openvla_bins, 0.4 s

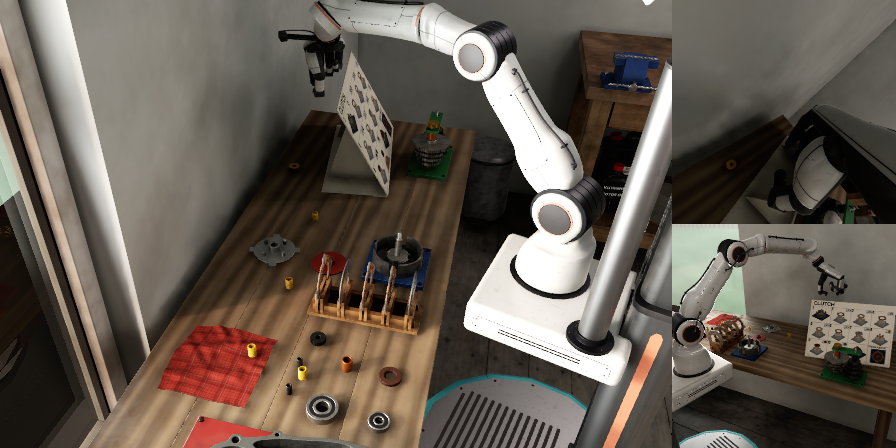R -55 -368 1739, -1 80 61, -14 -60 79, 26, tips 23 33 154, 23 99 156, 9 62 106, -14 57 94, -30 55 85. Base. Camera 1008, 1 -81 -59

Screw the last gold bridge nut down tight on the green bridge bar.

94 172 172 128 126 125 49 128 128 128 128 128 128 128 128 128 128 128 128 128 128 128 128 128 128
